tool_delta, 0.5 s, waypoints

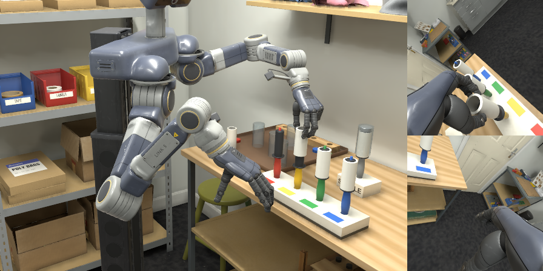R 95 515 977, 0 100 0, 98 0 -19, 96, tips 15 -12 123, 21 106 124, 4 106 125, -13 107 122, -28 104 102. L 316 491 1396, -2 100 0, -38 -1 93, 33, tips 15 -21 124, 24 -68 126, 5 -69 125, -10 -43 56, -22 -42 51. Base. Camera 731, 0 34 94, 100 -1 0

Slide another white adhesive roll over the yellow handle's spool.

R500500500 L500500536500500500485t501487498i499509497m500504499r500500500l501501501 B500500500
